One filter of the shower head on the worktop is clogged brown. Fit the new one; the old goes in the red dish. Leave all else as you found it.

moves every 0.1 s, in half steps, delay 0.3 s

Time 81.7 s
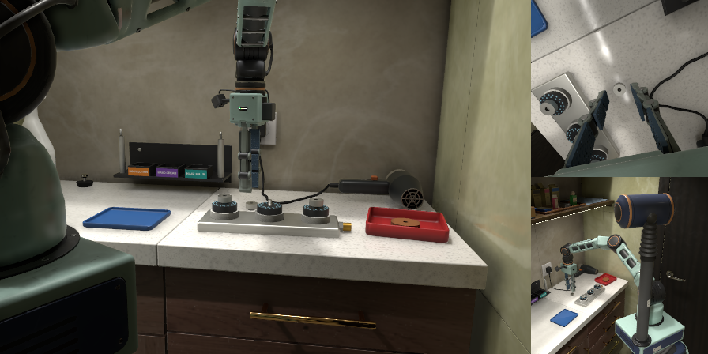C511 R489548477499600500523500597043e491456392

hold
hold
hold
R504514498
R507528496
R506534497
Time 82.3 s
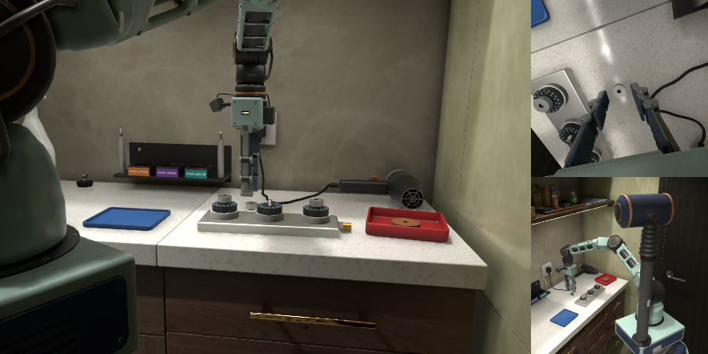C511 R489549477499600500517500599043e492458392

R501530499
R499522499
R499512499
R500504500
hold
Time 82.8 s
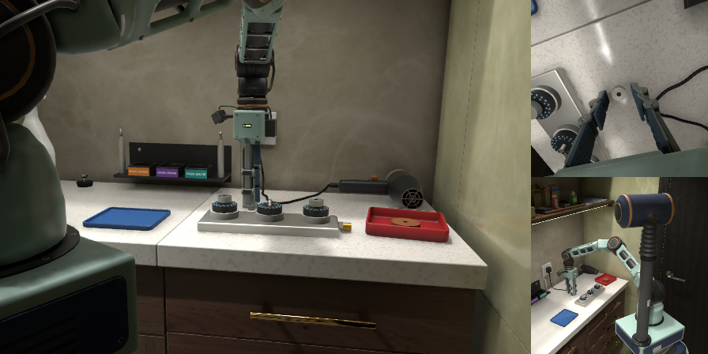C511 R490556477499600500517500598043e493460393

R500500500500500500478
hold
hold
hold
hold
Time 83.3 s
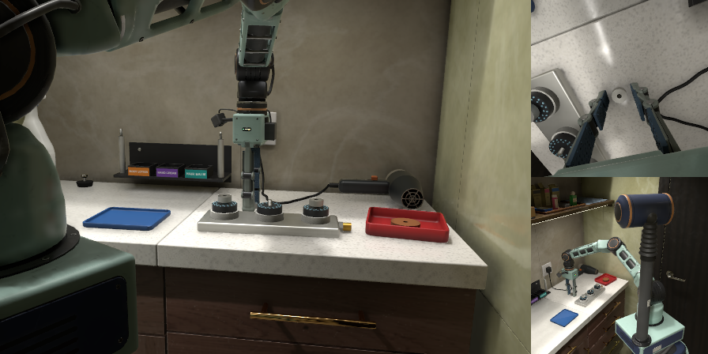C511 R490557477499600500517500598041e494461393

hold
R500500500500500500495
hold
hold
hold
hold
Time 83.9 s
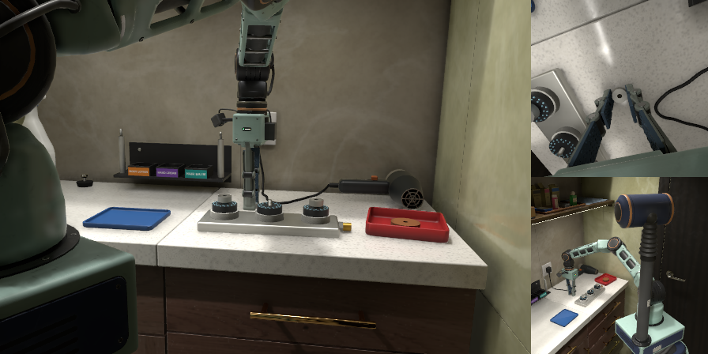C511 R490557477499600500517500598025e494461393

R500486500
R500470500500498500500
R500458500500488500500
R500454500500476500500
R501450496500470500500
R504450490500466500500
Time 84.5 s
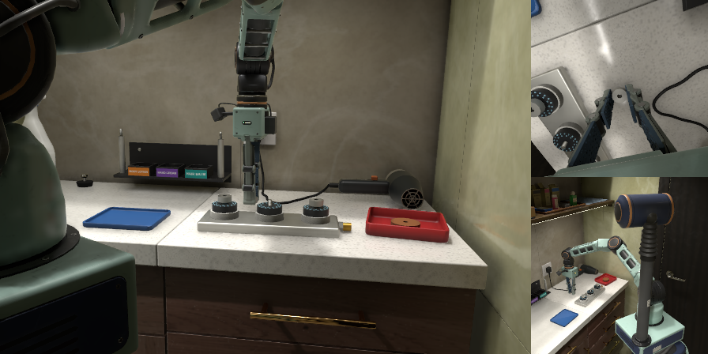C511 R490553476499600500515500599025e493459392

R505456483499464501500
R508466474499464501500
R509474464499464501500e523480464
R513484454500464500500e527480460
R516492449499464501500e527478454
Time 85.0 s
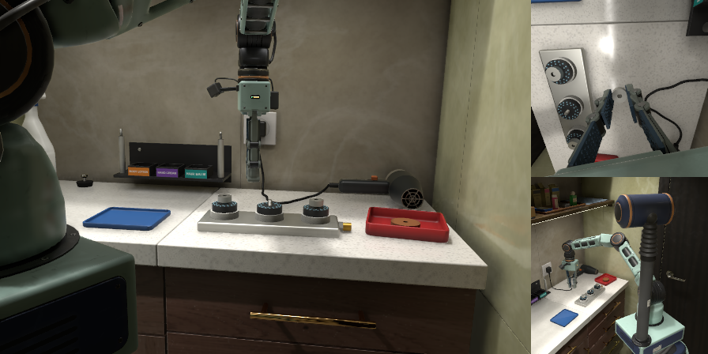C511 R490541474499600500485500599025e494454388

R517496444499464501500e527478451
R517500444499466501500e527482451
R517502442499466501500
R514502447499464501500
R513504452499464501500
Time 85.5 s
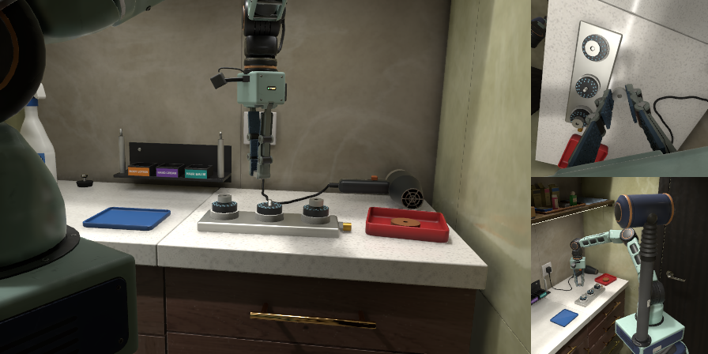C511 R495537461500600500452500588025e501447376

R512510459497468500500
R512514464499472499500
R508516477500480500500
R503514489499488501500
R500510497499494501500
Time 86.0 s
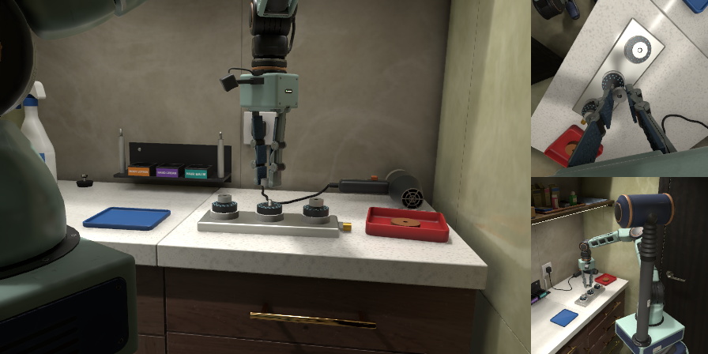C511 R498539447500600500427500568025e507443364

R500504500500498500500
R500500500
hold
hold
R500502500
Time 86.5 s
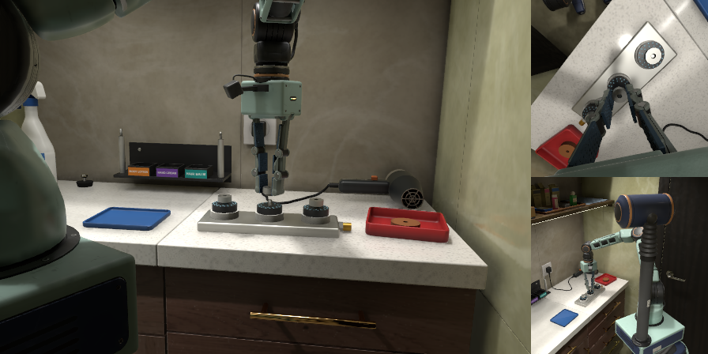C511 R499542445499600499421500561025e508444362

R501506499
R501510499
R501510499
R500508500
R499508499
R499510499
R499512499
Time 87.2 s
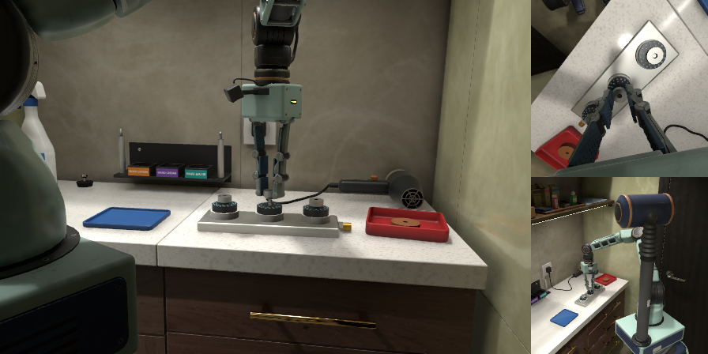C511 R499543445499600499421500562025e509445362

R500500500
hold
hold
hold
hold
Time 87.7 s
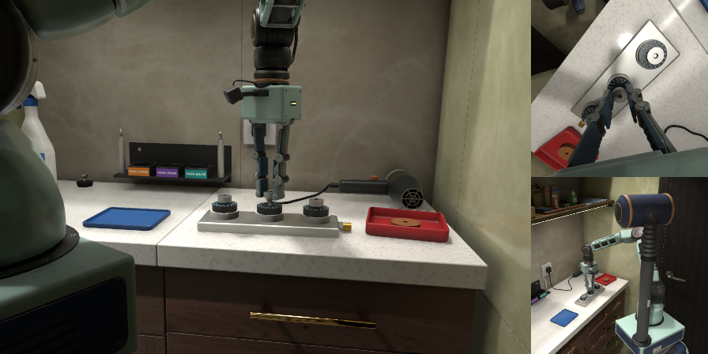C511 R499544445500600499421500562025e509445362

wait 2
R499498499
R497498497
R497502497
R499506499
R501510499
R501514499
R500500500
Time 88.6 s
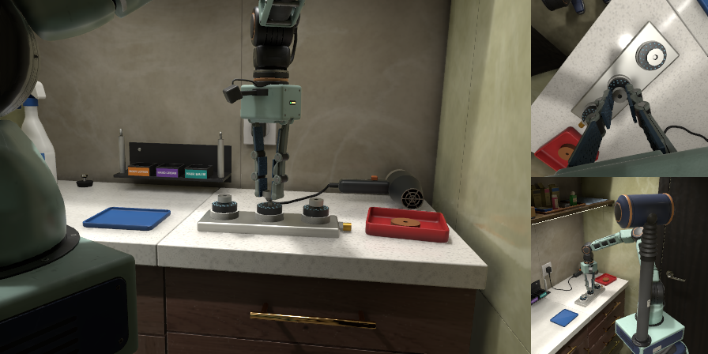C511 R499544444500600500421500562025e509444362

hold
hold
hold
hold
hold
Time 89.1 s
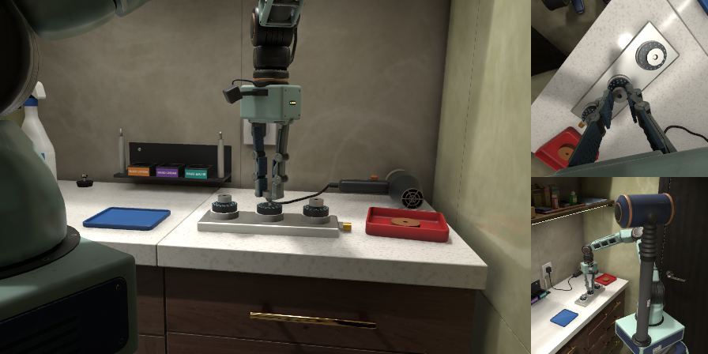C511 R499544444499600499421500562025e509444362

hold
R501502499
R501504499
R500504500
R500504500
R500502500
R500502500
R500504500
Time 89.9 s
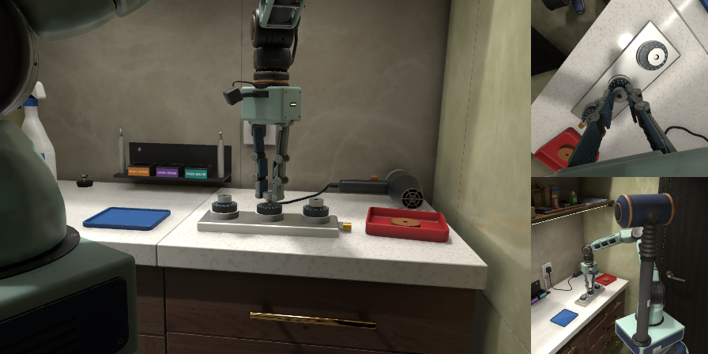C511 R499544444499600499421500562025e509444362

R500504500
R500504500
R500504500
R499504499
R500504500
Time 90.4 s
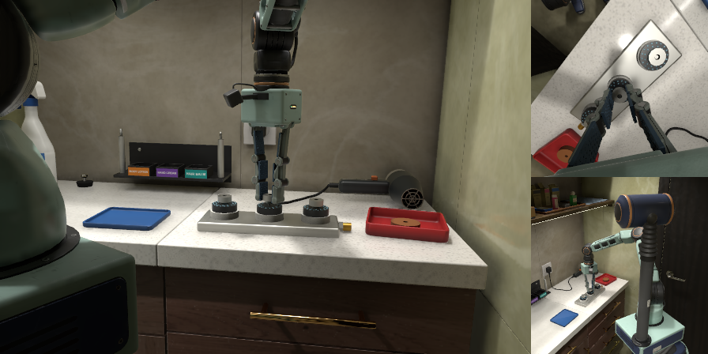C511 R499545444499600499421500562025e509445362

hold
R500504500
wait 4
R500504497
R499504499
R499504501
hold
R499504504
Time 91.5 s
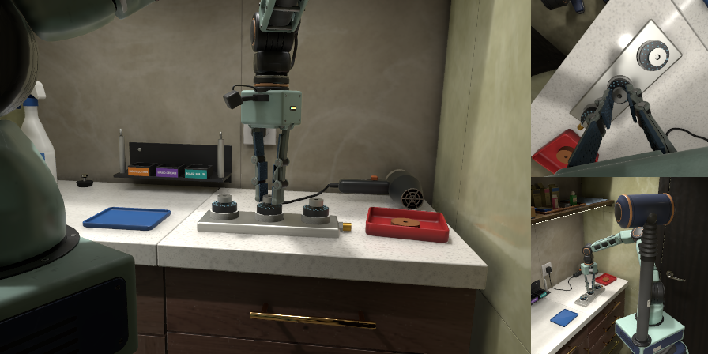C511 R499546444499600500421500562025e509445362

R502504504
R503504503
R504504498
R506504497
R504504496
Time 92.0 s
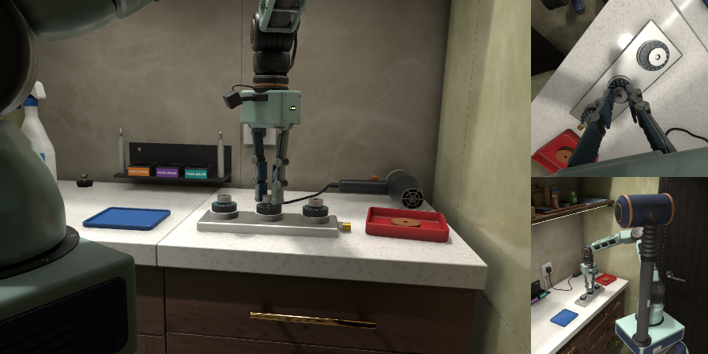C511 R499546445499600499421500562025e509445363

R504504496
R501504493
R498504496
R496504499
R494504500
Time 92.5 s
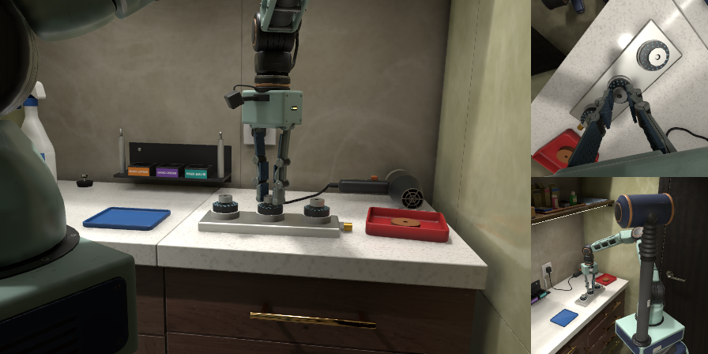C511 R499546444499600500421500562025e509445362

R494504500
R494504503
R494504506
hold
hold
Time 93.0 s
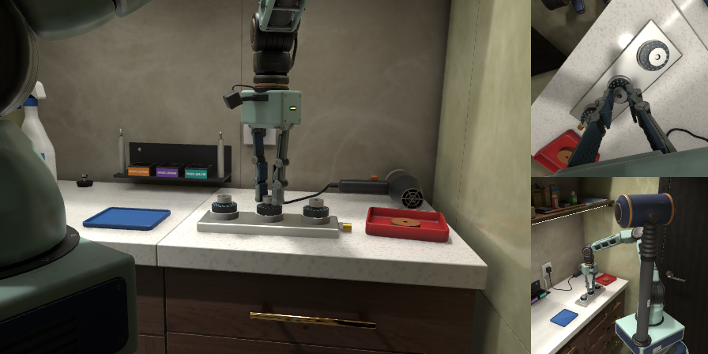C511 R499546444500600500421500562025e509445362

R503504503
hold
R504504504
R504504504
R506504503
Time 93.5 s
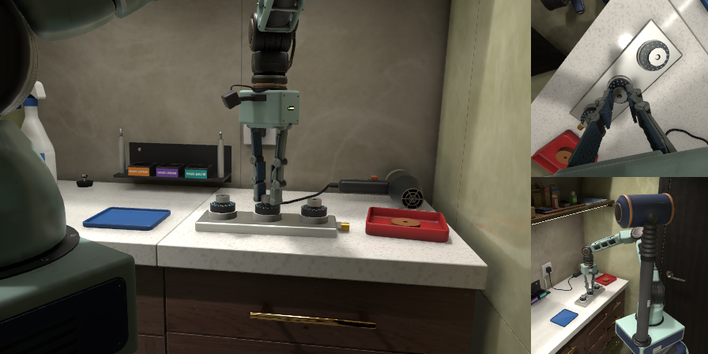C511 R498546444499600499421500562025e509445363

R506504500
hold
R507504498
R508504497
R507504496
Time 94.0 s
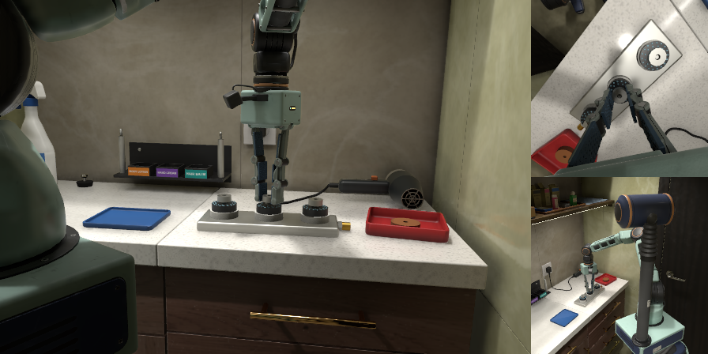C511 R499546445499600499421500562025e509445363

hold
R500504497
R498504496
R498504493
hold
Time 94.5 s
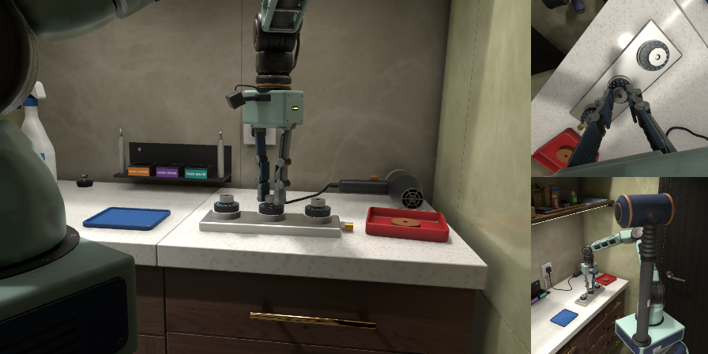C511 R500546445499600500421500562025e509445363

R497504497
R497504497
hold
R496504499
hold
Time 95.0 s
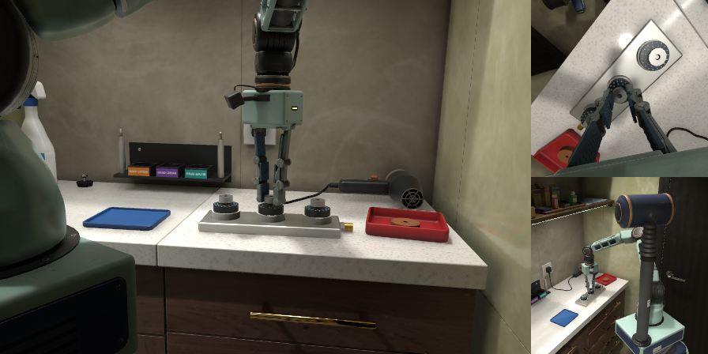C511 R500546444500600500421500562025e509445362

R496504499
R494504500
R496504502
R496504502
R497504503
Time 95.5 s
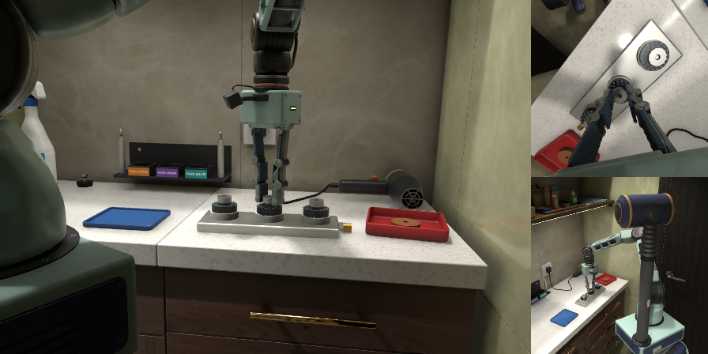C511 R499546444500600500421500562025e509444362

R497504506
hold
R500504503
R502504504
R503504503
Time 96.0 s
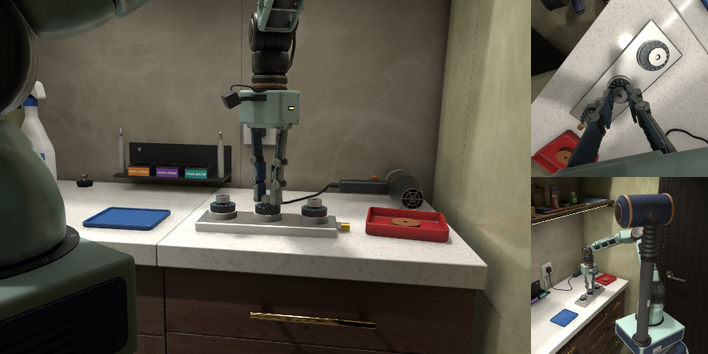C511 R498546444500600499421500562025e509445363

R504504504
hold
R506504500
R506506500
R507504501
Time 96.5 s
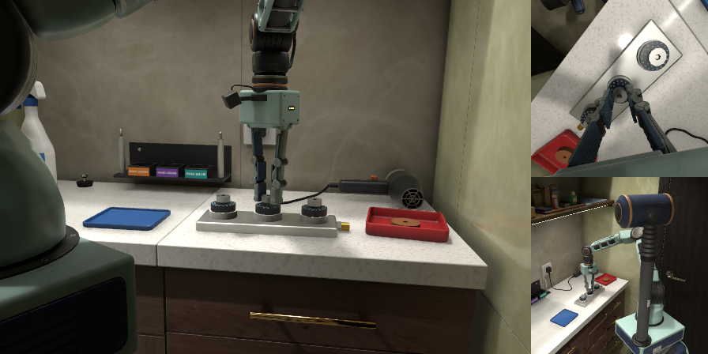C511 R498546445499600499421500562025e508445363

R507504498
hold
hold
R504504496
hold
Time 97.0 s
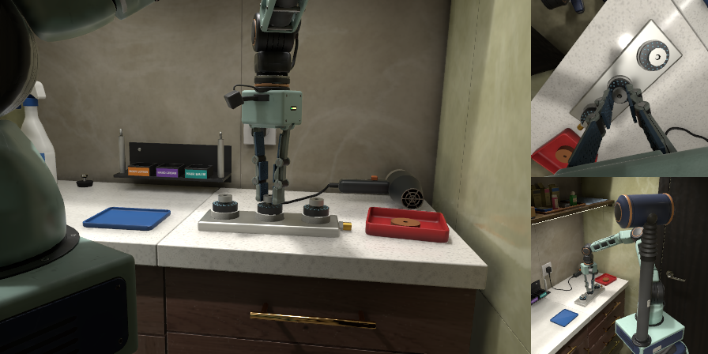C511 R499546445499600500421500562025e509445363

R503504494
R500504494
R497504494
R496504499
R494504500
R496504502
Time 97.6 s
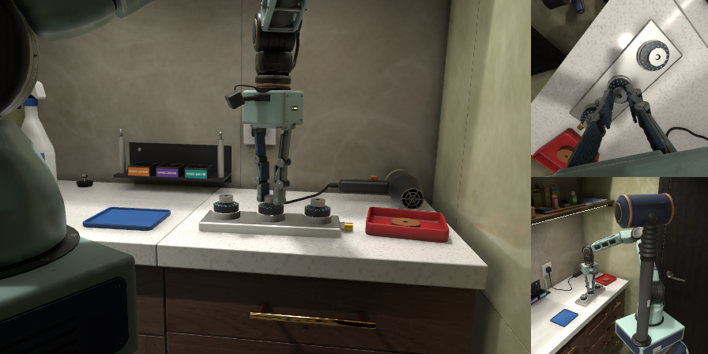C511 R500546444499600500421500562025e509445362

R497504503
R499504504500502500500
R497504503500504500500
R500506500500500500500
R501504501500494500500
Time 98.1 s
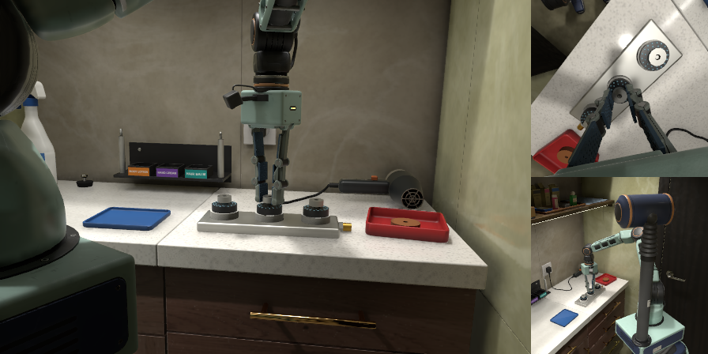C511 R499546444500600500421500562025e509445362

R503504500500494500500
R503504500500498500500
R503504500500504500500
R504504498500508500500
R504504498500504500500
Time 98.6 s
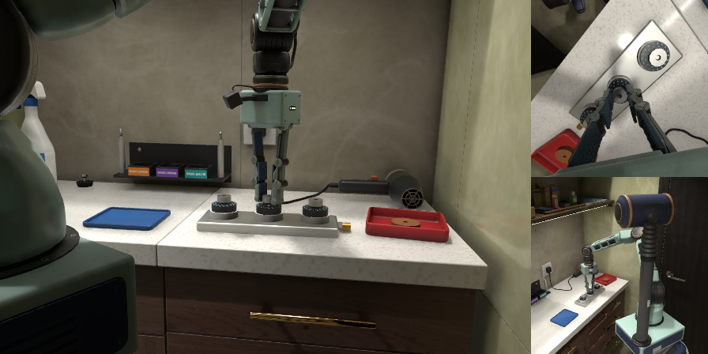C511 R499546444500600500420500561025e509445363

R506504497500496500500
R504506498499492499500
R503504497499496499500
R501504499500504500500
R500504497500508500500
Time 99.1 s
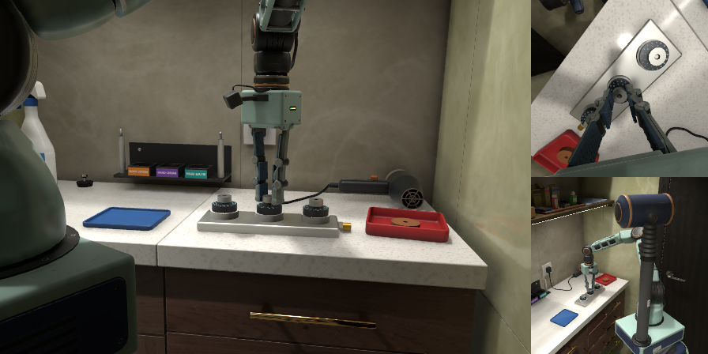C511 R499546444499600500421500562025e509445362

hold
R499506499500498500500
R497504497500492500500
hold
R497506500499502501500
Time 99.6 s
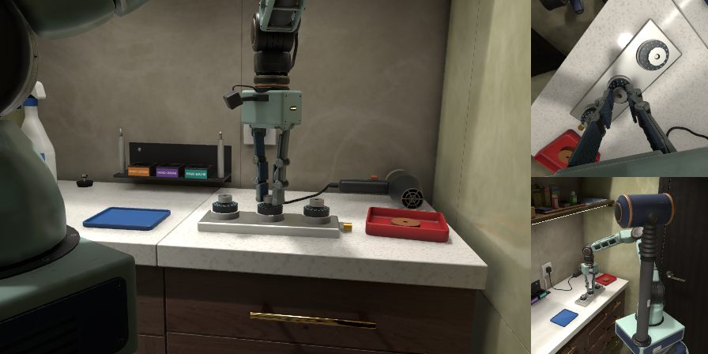C511 R499546444500600500422500563025e508444362

R497504503499508501500
hold
R500504503500500500500
R501504501500494500500
R503506503500494500500
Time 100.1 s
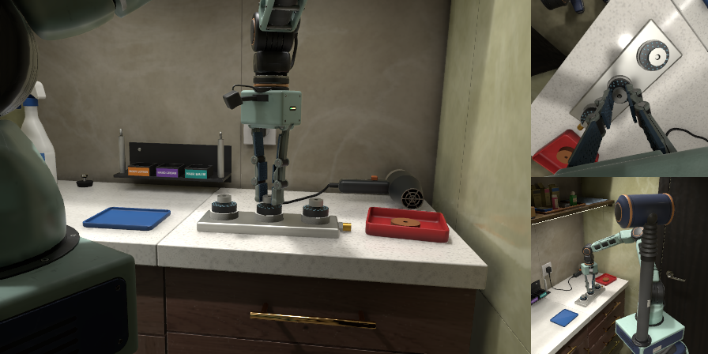C511 R499546444499600500422500562025e508444362

R503504503
R506504503499506499500
R506504500500508500500
R506504497500502500500
R504504496499494499500
